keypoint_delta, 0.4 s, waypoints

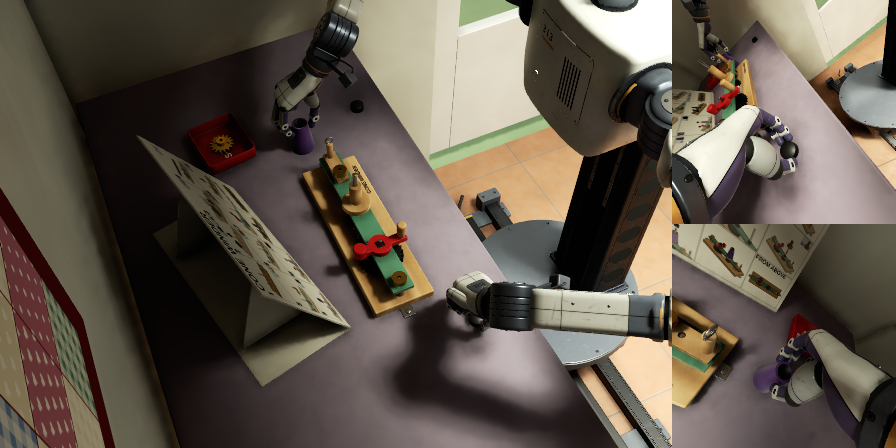R -150 1189 1165, 0 100 0, -92 0 -39, 33, tips 15 20 124, 24 68 126, 6 69 125, -10 40 66, -21 39 59. L 180 1235 721, 0 100 0, 39 0 -92, 25, tips 15 -23 125, 24 -63 126, 6 -64 126, -10 -40 66, -21 -39 60. Base. Camera 1252, -5 80 60, 100 6 0

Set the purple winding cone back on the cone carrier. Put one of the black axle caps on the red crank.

R500498500484500493516500507t501523495i499490497m499489496r500500495l501501495 L500498500493500516507500484t501482495i499509497m500506496r500500495l501500497 B500500500
